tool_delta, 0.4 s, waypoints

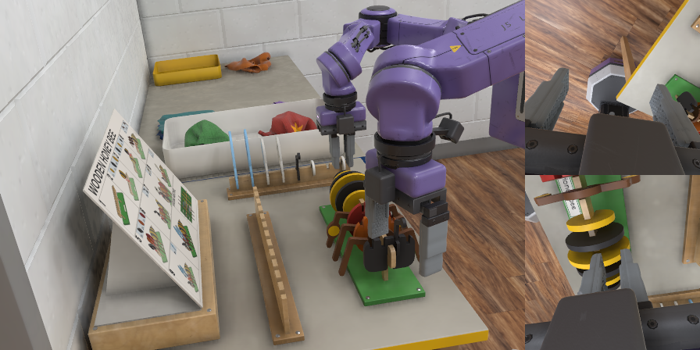R 125 497 1098, 0 100 0, -99 0 -12, 19. L 142 400 607, 0 100 0, -43 0 90, 94. Base. Camera 688, -4 42 90, 100 10 0

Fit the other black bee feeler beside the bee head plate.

R339531518500498500500 L500500500 B500500500
